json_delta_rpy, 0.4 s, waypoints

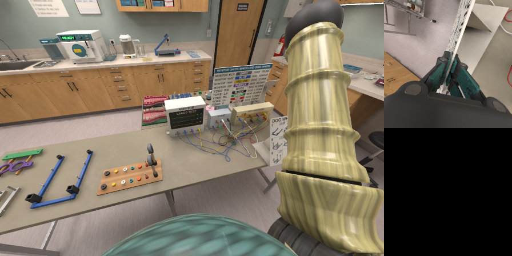R 543 -804 1046, -51 2 -86, 86 -2 -51, 3. Base. Head -16 42. Camera 131 -24 1515, 72 -21 -67, -28 -96 0

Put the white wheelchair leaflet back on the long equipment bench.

{"arm": {"position": {"x": 107.2, "y": 26.0, "z": -0.6}, "rotation": {"roll": -0.6, "pitch": 0.2, "yaw": -0.4}, "grip": 0.00}, "base": {"forward": 0.1, "left": 0.0, "turn_left": 0.0}, "head": {"pan": 0.1, "tilt": 0.0}}
